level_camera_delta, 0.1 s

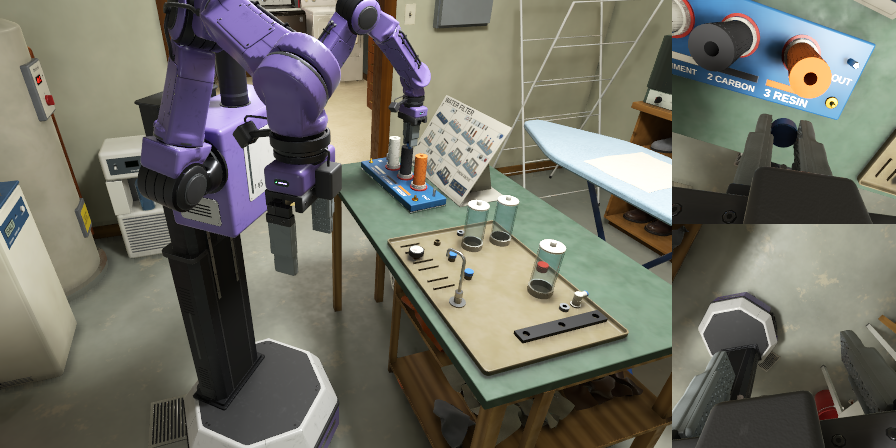R -42 320 487, 0 100 0, -40 0 -92, 94. L 244 528 1412, 0 100 -1, 47 -1 -88, 22. Base. Camera 736, 0 51 86, 100 1 0

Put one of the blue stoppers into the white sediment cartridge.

R500500500500500500500 L489501570501500500478 B500500500
